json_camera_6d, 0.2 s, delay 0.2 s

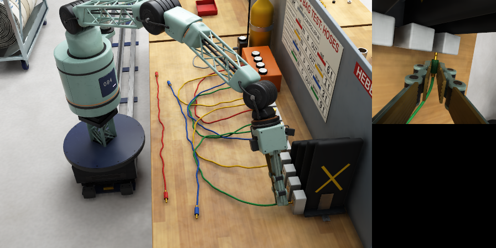R 305 237 1303, 22 97 12, 4 11 -99, 13. Base. Camera 1895, -4 -76 -65
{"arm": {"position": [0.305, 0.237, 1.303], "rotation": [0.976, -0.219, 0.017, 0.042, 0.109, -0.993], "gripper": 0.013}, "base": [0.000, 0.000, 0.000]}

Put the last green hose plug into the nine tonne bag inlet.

{"arm": {"position": [0.325, 0.235, 1.305], "rotation": [0.975, -0.220, 0.018, 0.042, 0.105, -0.994], "gripper": 0.000}, "base": [0.000, 0.000, -0.002]}
